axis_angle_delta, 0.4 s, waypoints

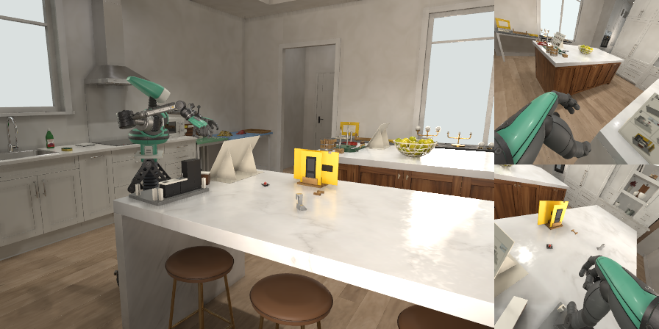R 314 -580 301, 11 18 -98, 87 -50 0, 34, tips 15 13 110, 15 80 110, 6 43 74, -10 40 66, -21 39 59. L 464 265 288, 31 -70 -64, -91 -41 0, 64, tips 15 -7 124, 24 -86 125, 6 -86 125, -10 -40 66, -22 -40 59. Base. Camera 158 -2520 519, 20 96 -19, 98 -21 0

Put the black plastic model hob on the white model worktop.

right position: -0.1 -0.1 -0.1; rotation: 0.70 -0.67 -0.25 0.1; gripper: 3.4; thumb: 0.0 0.0 0.0; index: 0.1 0.0 0.0; middle: 0.0 0.0 0.0; ring: 0.0 0.0 0.0; little: 0.0 0.0 0.0
left position: -0.1 -0.1 0.1; rotation: 0.91 -0.35 0.21 0.1; gripper: 6.4; thumb: 0.0 0.0 0.0; index: 0.0 0.0 0.0; middle: 0.0 0.0 0.0; ring: 0.0 0.0 0.0; little: 0.0 0.0 -0.1
base: -4.0 -2.9 13.7
